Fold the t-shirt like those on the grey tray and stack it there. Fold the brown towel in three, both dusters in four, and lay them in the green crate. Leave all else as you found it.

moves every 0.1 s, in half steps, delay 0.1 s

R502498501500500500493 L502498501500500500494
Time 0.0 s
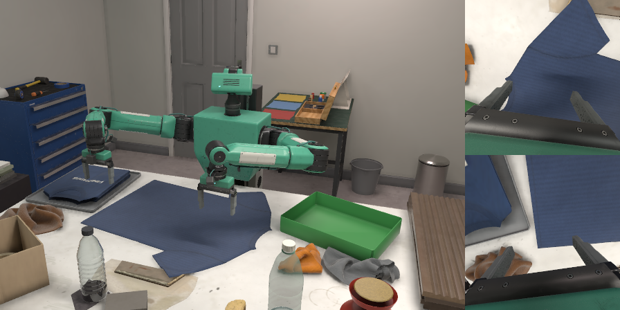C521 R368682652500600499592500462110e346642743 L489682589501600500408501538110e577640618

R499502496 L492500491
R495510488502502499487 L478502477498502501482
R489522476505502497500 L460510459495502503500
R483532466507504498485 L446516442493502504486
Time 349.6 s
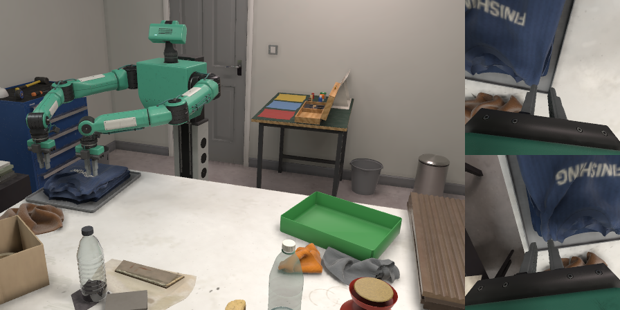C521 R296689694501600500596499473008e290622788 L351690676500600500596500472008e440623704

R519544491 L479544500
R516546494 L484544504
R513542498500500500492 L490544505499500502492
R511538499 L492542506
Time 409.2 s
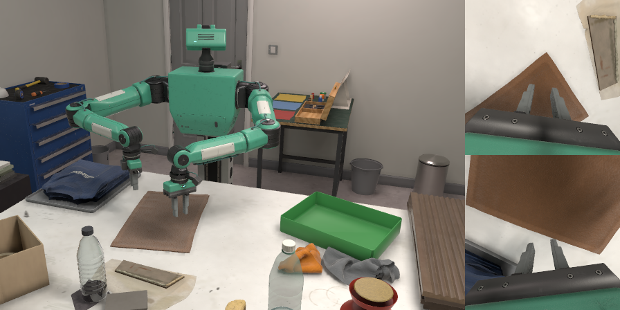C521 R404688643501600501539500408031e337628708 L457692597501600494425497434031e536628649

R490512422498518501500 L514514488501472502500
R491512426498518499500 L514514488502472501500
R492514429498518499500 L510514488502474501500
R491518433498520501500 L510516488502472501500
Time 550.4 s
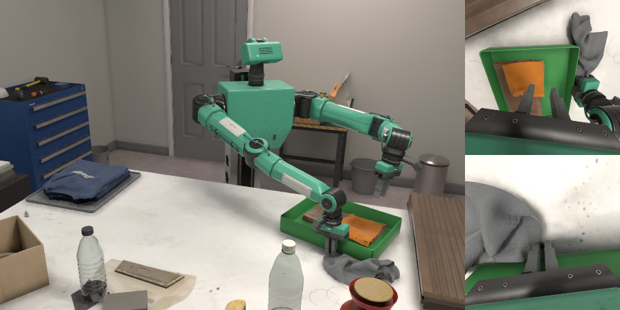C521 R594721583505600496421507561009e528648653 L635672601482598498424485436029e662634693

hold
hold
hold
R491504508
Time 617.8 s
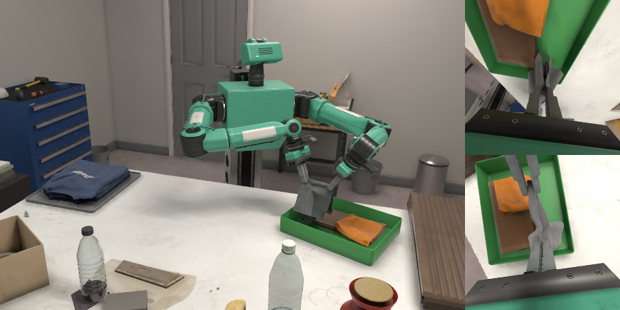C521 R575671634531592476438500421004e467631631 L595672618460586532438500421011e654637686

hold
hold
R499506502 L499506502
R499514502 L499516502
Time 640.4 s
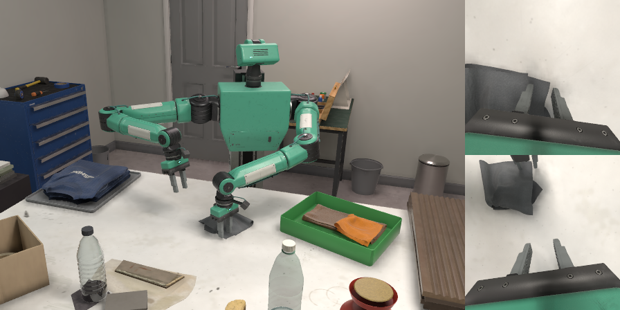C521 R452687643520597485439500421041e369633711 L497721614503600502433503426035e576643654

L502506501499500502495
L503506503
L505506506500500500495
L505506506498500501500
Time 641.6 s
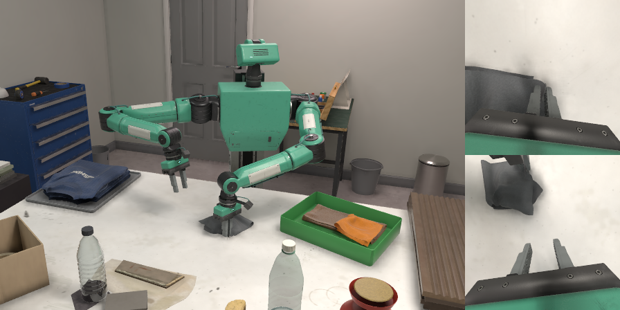C521 R452687643520597485439500421041e369633711 L498722615498600496433496426003e583643653

L505508506497500503500
L506508508
L508508509
hold
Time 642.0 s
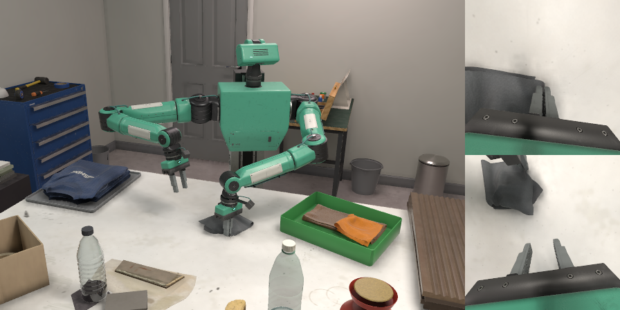C521 R452687643520597485439500421041e369633711 L499722616496600495433494426003e585643653

hold
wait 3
L505504504
L505500506
L503496503
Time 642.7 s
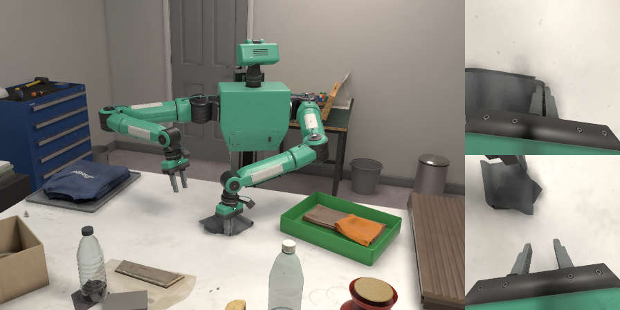C521 R452687643520597485439500421041e369633711 L500722616496600495433494426003e585643653

L501492502
L501488502
L501488502
L503484505
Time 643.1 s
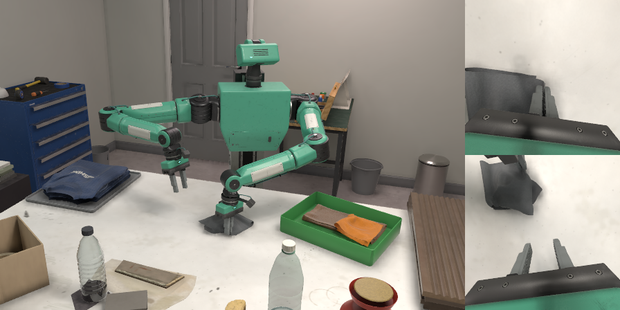C521 R452687643520597485439500421041e369633711 L500720616496600495433494426003e586642653

L505480506
L507476506
L506474508
L505476510
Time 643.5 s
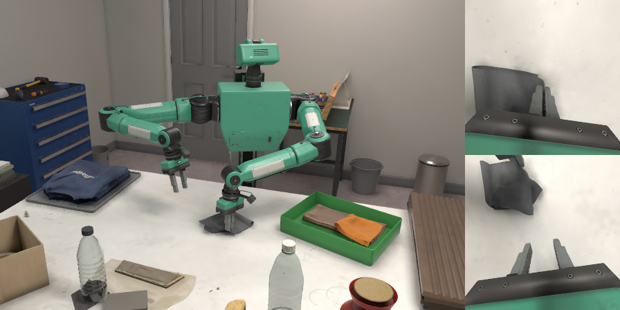C521 R452687643520597485439500421041e369633711 L500716617496600495433494426003e588639653

L505480510
L504488507
L503494503
hold
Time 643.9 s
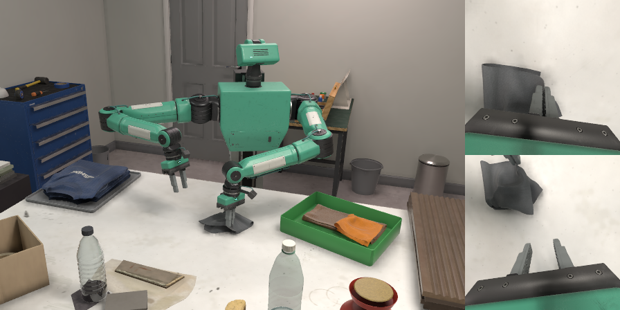C521 R452687643520597485439500421041e369633711 L501713618496600495433494426003e589638652

hold
L505492506498504499500
R502498501 L506486508498506499500
R502498501502500501500 L509480511500508500500
R501498498 L512474514500510500500
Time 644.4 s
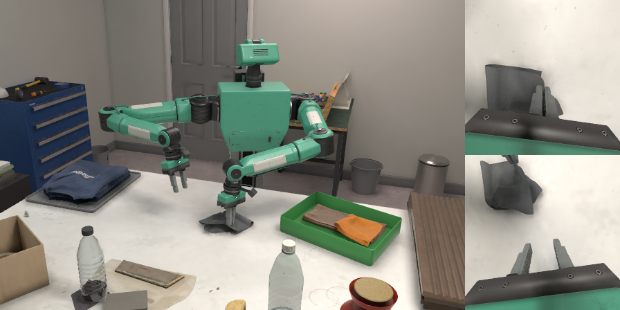C521 R452687643520597486439501421041e369633711 L502711620496600494430494429003e591636652

R503498497499500502500 L514468517498514499500
R503498497499500502500 L515464519498518499500
R503498497 L519460520498520499500
R506498495 L518462522498520499500
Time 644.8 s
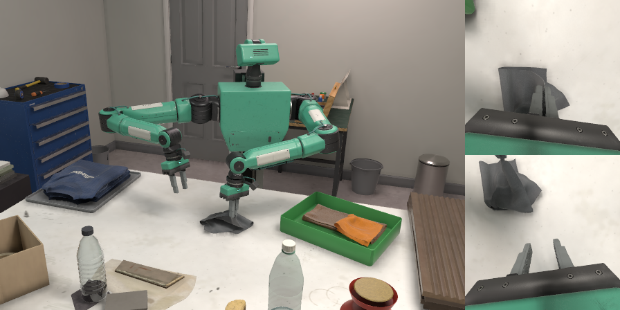C521 R452687642519597486439500421041e370634709 L506702624496600493420493440003e596631652

R506500493501500502500 L520464523498520499500
R507500492501500502497 L520468525498520499500
R511500491500500500497 L520472525498520499500
R511500491500500500500 L518476524496520499500
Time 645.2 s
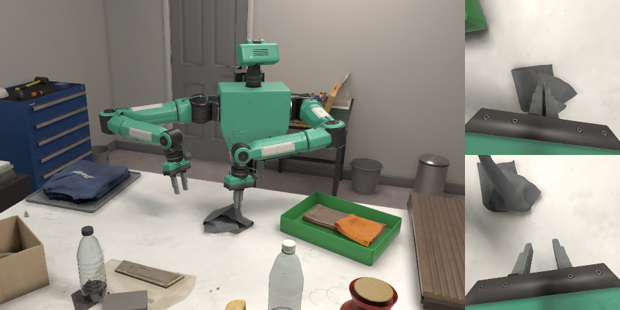C521 R453688640518597487439500421038e371635706 L509696628495600492413492452003e602627653

R511500491501500502500 L518480524494520500500
R511500491 L518480522493520502500
R514500489501500502500 L518480522493520502500
R518500489501500502500 L520482523494518500500
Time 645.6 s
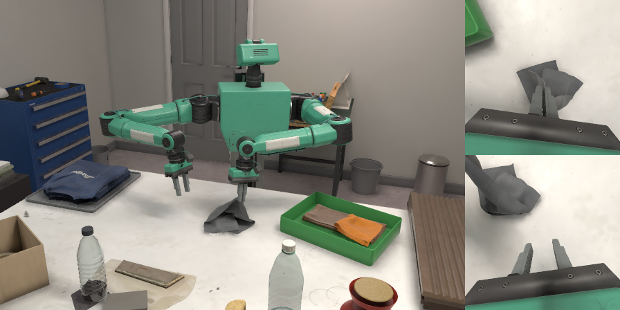C521 R456688637517598488439500421038e373637701 L513692633493599488406489466003e608624654

R523502486501500502500 L518484522494518500500
R529504480503500505500e525510451 L518486522493520502500
R537506474505500506500e532510441 L518488522493520502500
R546508472505500506500 L520490523493520502500
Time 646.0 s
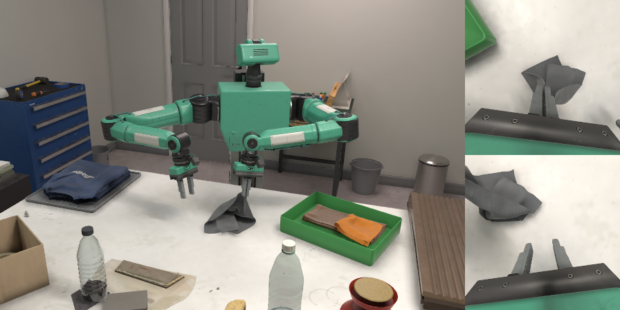C521 R462689632514599490439501421038e378639691 L517689637490598484403487481003e614621655

R550508471503500505500 L520492525493520502500
R554510472503500505500 L520492525492518500500
R556512473503500505500 L519494527492518500500
R556512475502500507497 L519498527491520502500
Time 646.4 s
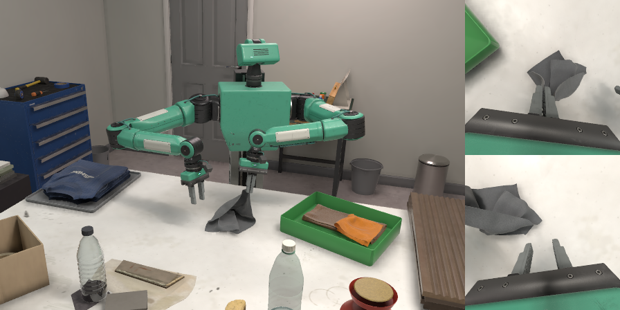C521 R473692625510599493439501421038e388643677 L521688642487597480401486496003e620620657

R557514477502500507500 L522500525491518502500
R558516480505500506500 L524502526489518501500
R558518482505500506500 L521502527489518501500
R557520484503500505500 L519502527492516500500
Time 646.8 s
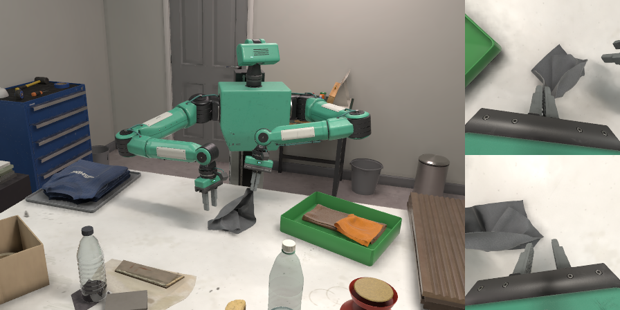C521 R486696620505600497439501421035e400646666 L525689648482595475402485512003e626620659

R554520487503500505500 L518504524492514500500
R550520488503500505500e553504462 L516504522492512500500
R545516490503500505500e547504468 L515504519494512500500
R538514493 L514504517494510500500
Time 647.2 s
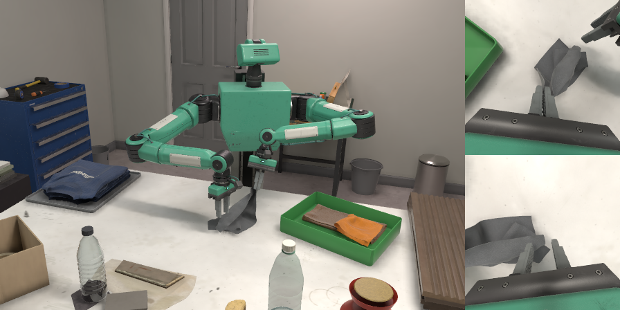C521 R497701617502600499439500421035e412648658 L529690652480594471404486522003e631620661

R531512495501500502500 L511504514496508501500
R521508498 L507502511
R511502499 L505500506498502499500
hold
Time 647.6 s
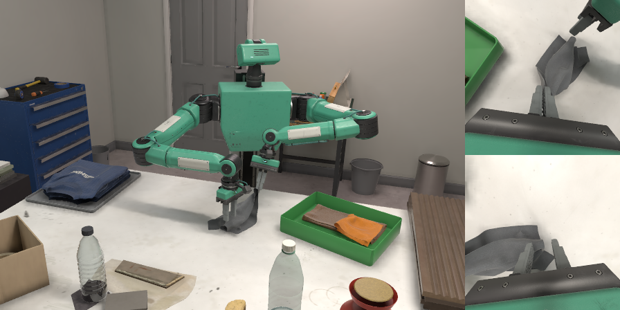C521 R502703616500600500439500421035e416649655 L531690654478593470405486527003e633620662

hold
hold
hold
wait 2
R512514510
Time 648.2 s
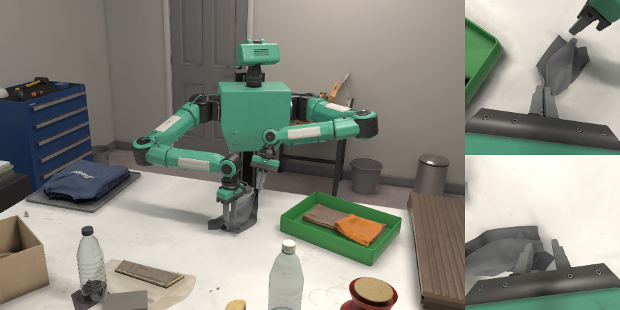C521 R502703616500600500439500421035e416649655 L530690654479593470405487527003e633620662

R523532515
R523544515502500499500
R517546511
R510546507
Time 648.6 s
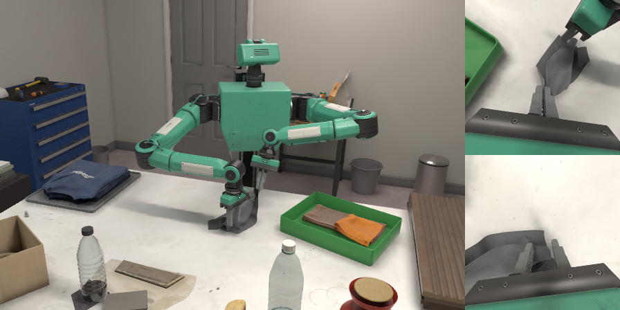C521 R506712618501600501439502421035e419654655 L530690654479593470405487527003e633620662

R503538503
R499522502
hold
hold
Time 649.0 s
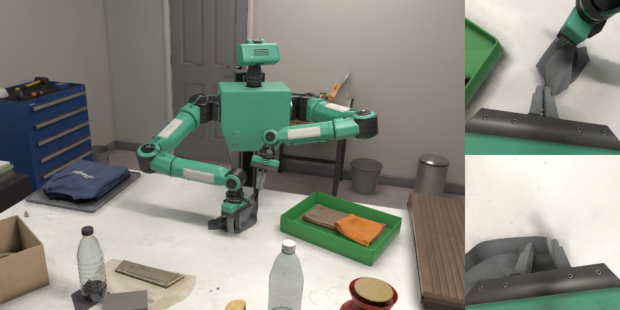C521 R506717619501600501439502421035e420657655 L530690654479593470405487527003e633620662

hold
R501500502
R501504502
R501506502
R501508502
R501508502
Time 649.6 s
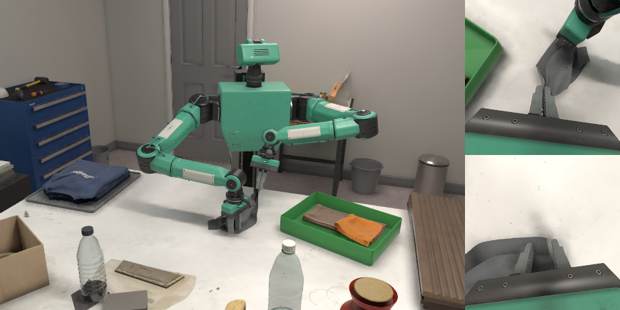C521 R506719619501600501439502421035e420658655 L530690654479593470405487527003e633620662

R499508502
R499508502
R499508502
R501508502500500500494
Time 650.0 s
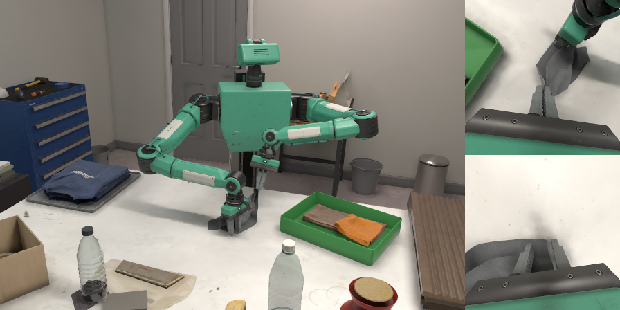C521 R506721619501600501439502421035e420658656 L530690654479593470405487527003e633620662

R503508505
R503508505499500502495
R503508505497500503500
R503508505495500503495
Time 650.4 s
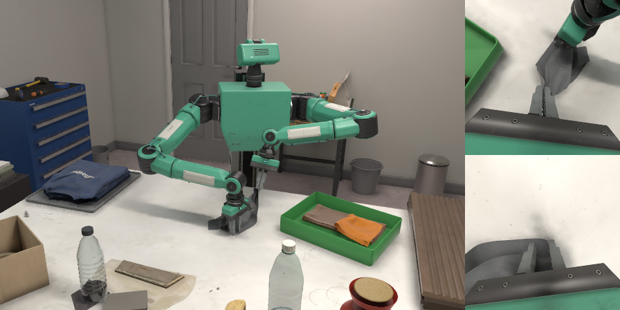C521 R507721619501600502439502421024e421659655 L530690654479593470405487527003e633620662

R504508507495500503500
R502508507494500505495
R504508507494500505500
R502508507494500505496
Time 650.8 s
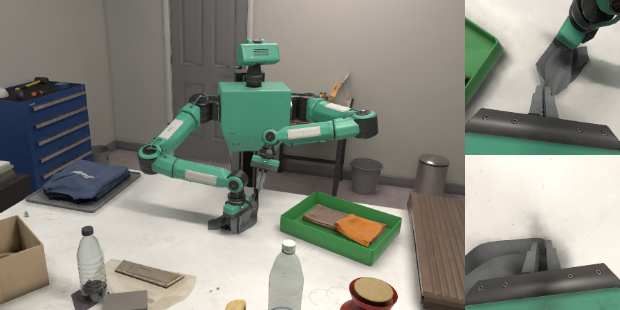C521 R508721620499600498439498421013e422658655 L530690654479593470405487527003e633620662

R502508507
R502508507497500503497
R502508507497500503500
R502508507
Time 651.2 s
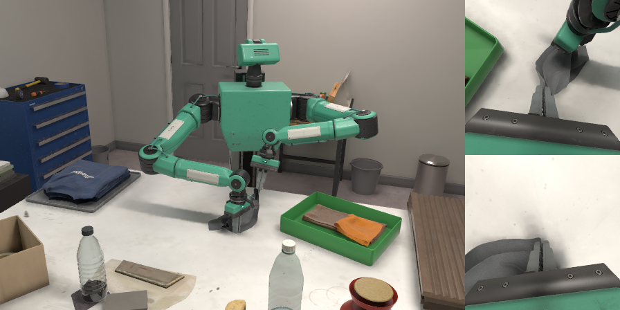C521 R508721621497600496439495421004e422658654 L530690654479593470405487527003e633620662

R502508509498500501500
R502508509
hold
R501508504
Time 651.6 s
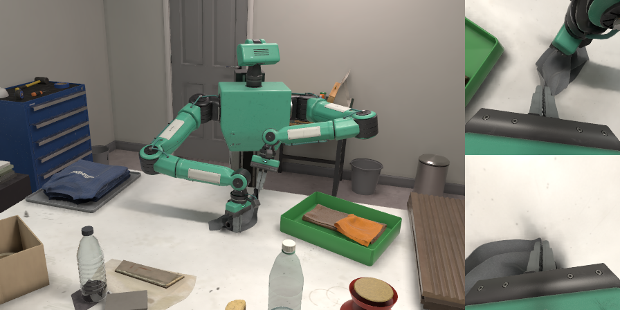C521 R509720622496600494439493421003e423658654 L530690654479593470405487527003e633620662

hold
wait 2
R499504504502498499500
R499502504
R499496502503498497500
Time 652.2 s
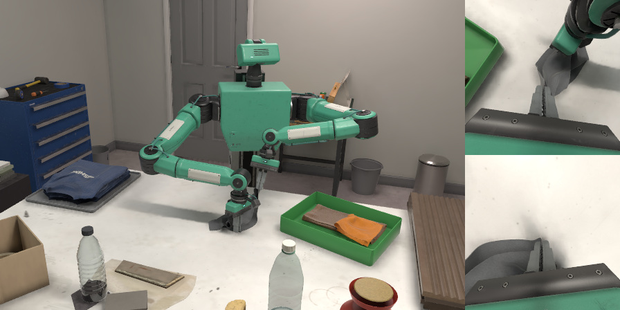C521 R509720622497600495440494420003e422658654 L530690654479593470405487527003e633620662

R499490502506498495500
R499482502506496495495
R499476502506494495500 L499496502
R500472500508494494500
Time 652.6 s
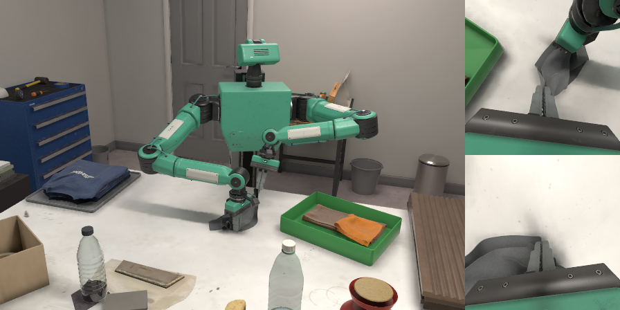C521 R509717622500600500442500418002e421657655 L530690654479593470405487527003e632620662

R499470498509494492500 L501496502
R499466498509492492500 L501494502
R499462498509490492500 L499492502
R495458494506482493500 L500490500
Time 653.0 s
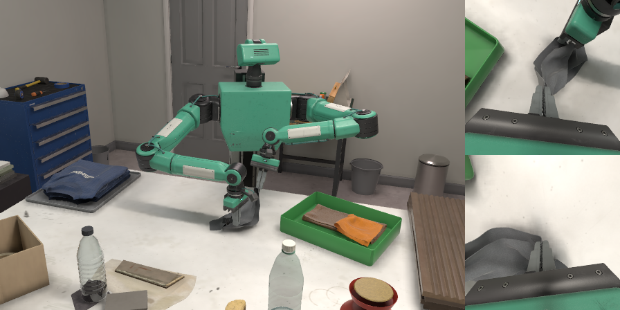C521 R508710621506600507448509415002e419655655 L530689654479593470405487527003e633620662

R493456489504476493500 L501488498500502500500
R492452485502474492500 L499484496
R491450481502474492500 L498480493500502500500e499482502
R488448478504474493500 L498476491
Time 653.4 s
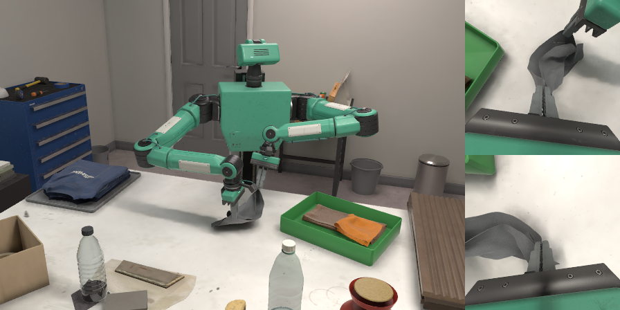C521 R506700617510599510466513407002e418650654 L530686652478593470405487528003e633617662

R487446475504474493500 L499474489498502499500
R489448476502472492500 L499472489
R489446474502472492500 L499470489500502500500
R489448474502472492500 L498470487500502500500
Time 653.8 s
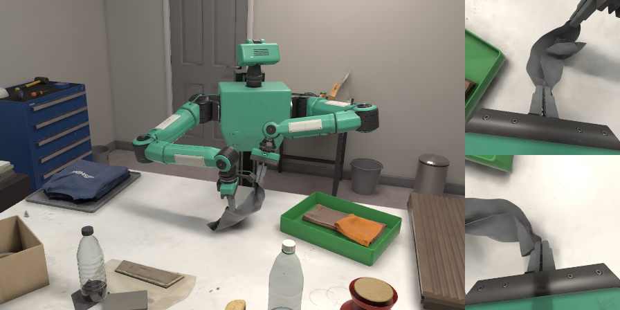C521 R503687610513598516489517402002e418645653 L530679649478593470405487529003e633613663

R489448476500472492500 L498470487498502499500
R489448476498472491500 L498466487
R489448476498470491500 L498462485500502500500
R491448474500470492500 L498460485500502500500
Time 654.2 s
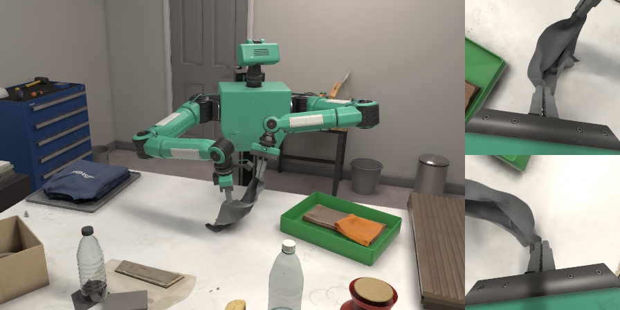C521 R500676605516597519513517402002e419640652 L529672645478593470406488531003e633609664

R491448474501470490500 L499458483498502499500
R489448474499468489500 L498456480499502498500
R489450476499468489500e513468491 L498456480501502498500
R489450476499470489500e514450489 L497456482500502500500
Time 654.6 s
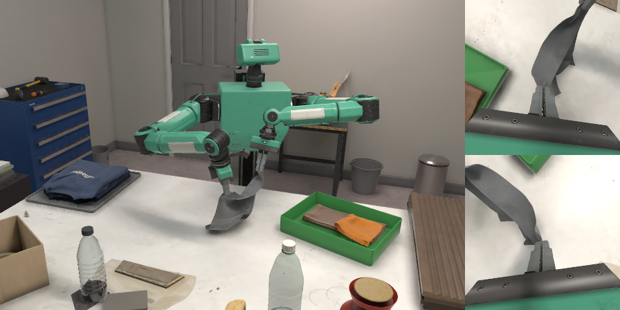C521 R498666599518596523534515407002e422634650 L528664641479593470406489532003e632605664

R490450476499470489500e516450490 L499456483
R492450477497472491500e517454491 L499458483498502499500e499490502
R492452479497474491500e519464491 L499460483e495484503
R493456481497474491500e521466492 L499462483e497482503
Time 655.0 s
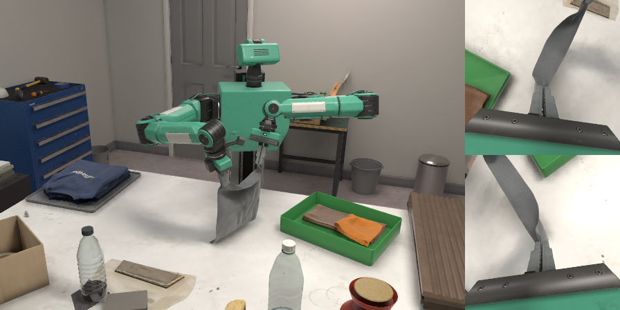C521 R496656593520595525555511417002e424624648 L528655637478593470406489533003e632601665

R495458482497476491500e521464494 L498462485500502500500e495484503
R494460484498478491500e523470492 L500466485
R496462484498478491500e525470493 L500466485
R498468487498480493500e525468493 L500470487
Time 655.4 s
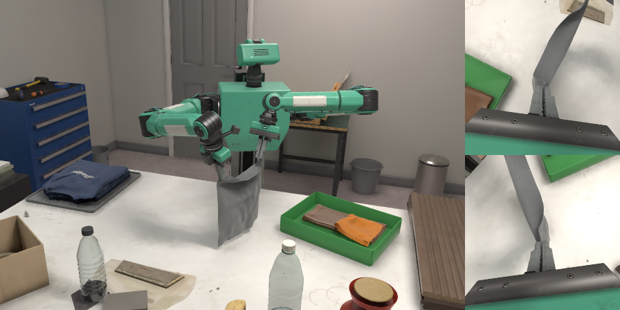C521 R494647589522593528569505428002e428617647 L527647633478593470407489534003e631597666

R497470489498482493500e523476494 L501474490
R498474491498486493500e521484494 L500478492
R500480494497488495500e521482494 L500480494
R499484496499490498500e517480499 L499484496
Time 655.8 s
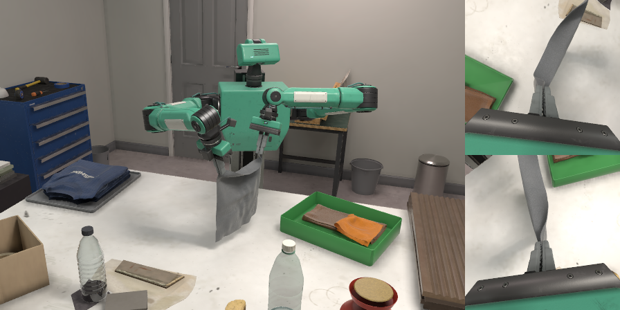C521 R494642586523593529577501437002e431612647 L527642630478593470407489534003e630595666

R499486498499494498500e516486494 L501488498498502499500
Re509498497
R501498502500498500500 L501498502500500500500
hold
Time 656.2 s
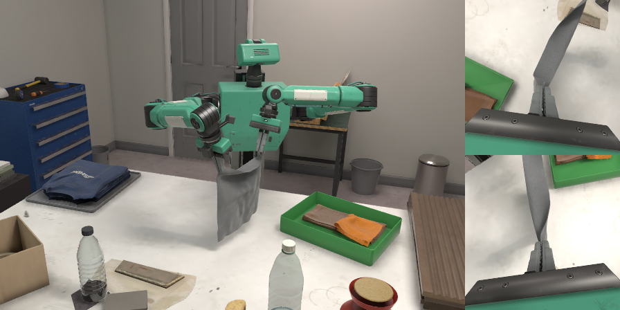C521 R494641586523593530579500439002e432610647 L527641630478593470407489535003e630594666

R501498502
hold
hold
hold
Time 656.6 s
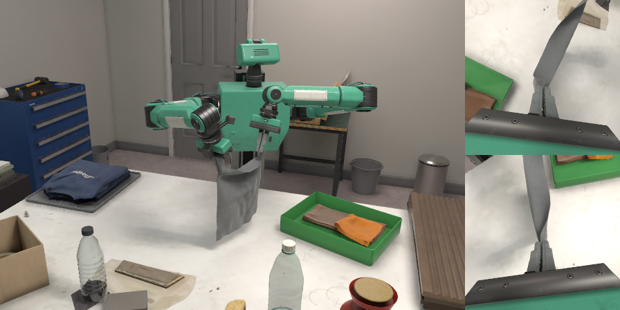C521 R494641586523593530580500439002e432610647 L527641630478593470407489535003e630595666

hold
hold
hold
hold
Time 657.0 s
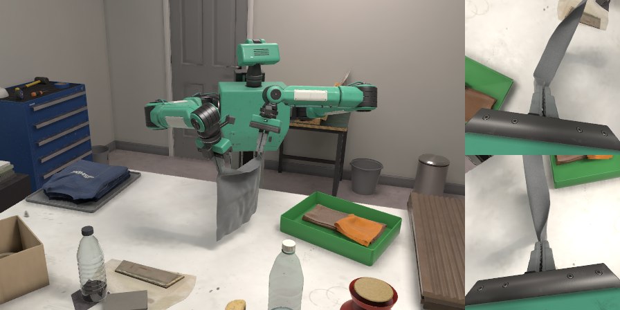C521 R494641586523593530580500439002e432610647 L527641629478593470407489535003e630595666

hold
hold
hold
hold
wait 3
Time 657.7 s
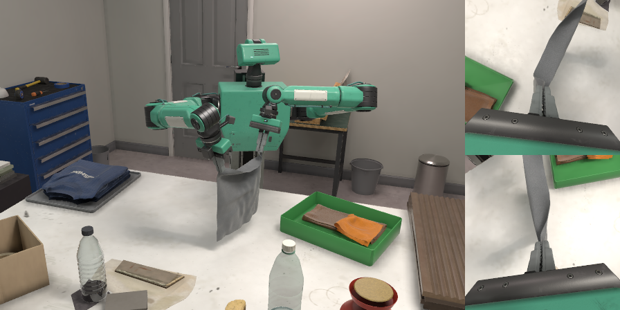C521 R494641586523593530580500439002e432610647 L527641629478593470407489535003e630595666

hold
hold
hold
hold
hold
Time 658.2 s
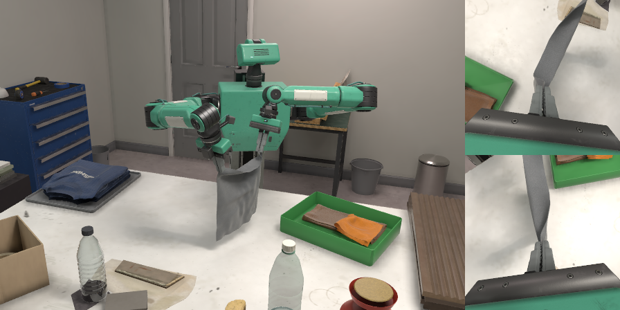C521 R494641586523593530580500439002e432610647 L527641629478593470407489535003e630595666

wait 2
R500500500 L500502500
R499504498 L500506500
R497510495 L502510501
R496514493 L502514501
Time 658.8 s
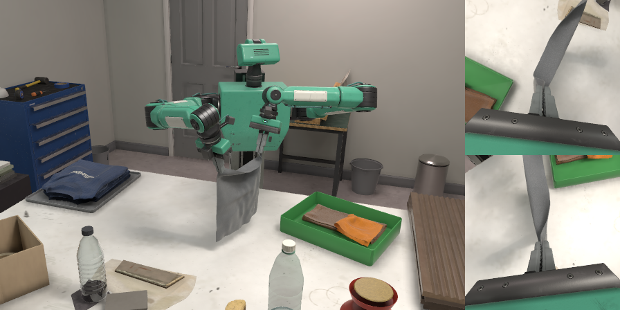C521 R493642585523593530579500439002e432611646 L527642629478593470407489535003e630595666

R494514492 L502516501
R492516491 L502518501
R493518494 L502520501
R493520496 L499522502
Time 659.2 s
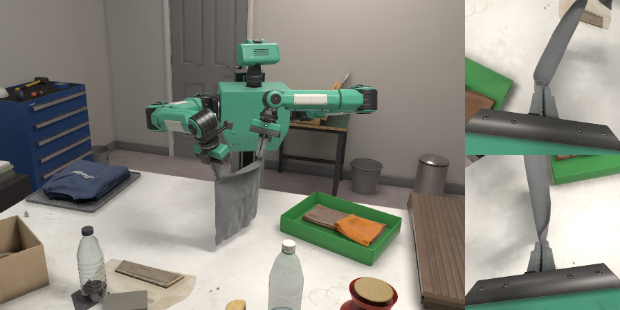C521 R492645582523593530579500439002e433612646 L527646629478593470407489535003e630598665

R491518502499500498500 L499520504499500498500
R489516507495500494500 L494518507497500495500
R483514514495500494500 L485516514495500494500
R477514520495500494500 L480514519495500494500
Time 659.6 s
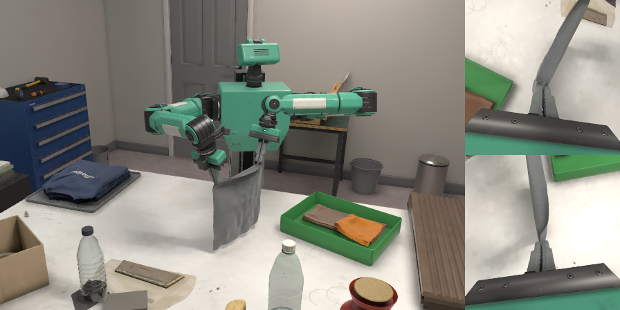C521 R490650582525593528580497439002e428615647 L526651629480593469407492535003e628599664

R472514523495500494500 L474512524495500494500
R469512526495500494500 L469514526495500494500
R469512528496500493500 L467514528495500494500
R467514528496500493500 L466514529495500494500
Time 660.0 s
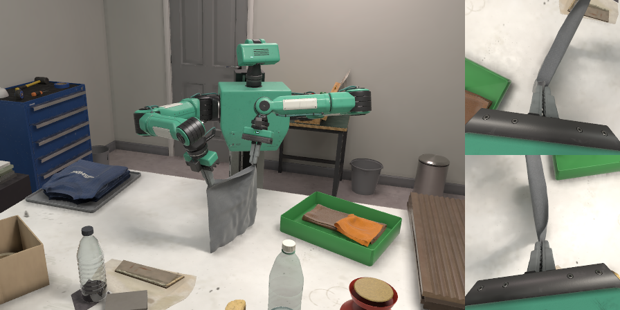C521 R483653587529592525579491440002e416619653 L520655634484592465406497535003e620597661

R469514526495500494500 L469514528495500494500
R472514525495500494500e461506524 L471516527495500494500
R474518524e469508520 L476518524497500495500
R475518522499500498500 L477520522499500498500
